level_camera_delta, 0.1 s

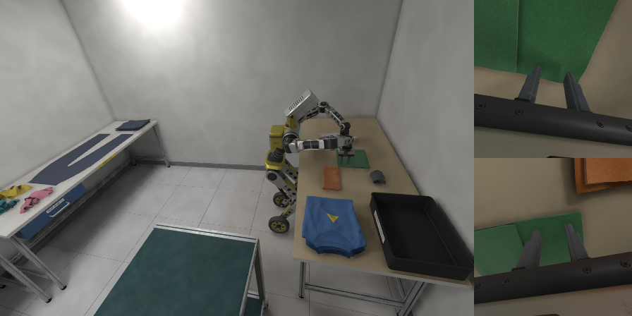R 720 1081 1456, 0 100 -1, -97 0 26, 36. L 787 1080 1671, 1 100 0, -96 1 27, 36. Base. Camera 1913, -7 54 84, 99 13 0

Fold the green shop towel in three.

R486501504500500500500 L486501504500500500500 B500500500
